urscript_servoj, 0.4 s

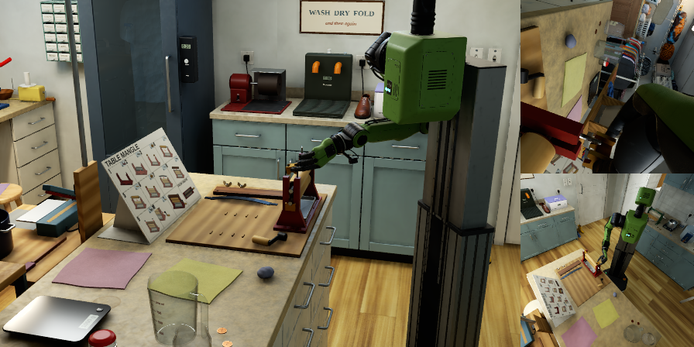R joints -46 19 139 -20 -63, 340 -212 229, 80 -46 -38, 50 87 -1, 12, tips 14 28 124, 15 67 125, 7 45 63, -10 43 55. Torso joints 901. Base. Camera 955 1590 889, -25 -91 -34, -96 27 -1
servoj([-0.7990, 0.3262, 2.4267, -0.3514, -1.0966])
rq_move(222)
set_thumb([0.014, 0.028, 0.124])
set_index([0.015, 0.067, 0.125])
set_middle([0.007, 0.045, 0.063])
set_ring([-0.010, 0.043, 0.055])
set_torso([0.901])
set_base([0.000, 0.000, 0.0000])

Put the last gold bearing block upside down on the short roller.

servoj([-0.8120, 0.2784, 2.3524, -0.1903, -1.1852])
rq_move(254)
set_thumb([0.017, 0.054, 0.115])
set_index([0.019, 0.041, 0.115])
set_base([0.000, 0.000, 0.0003])
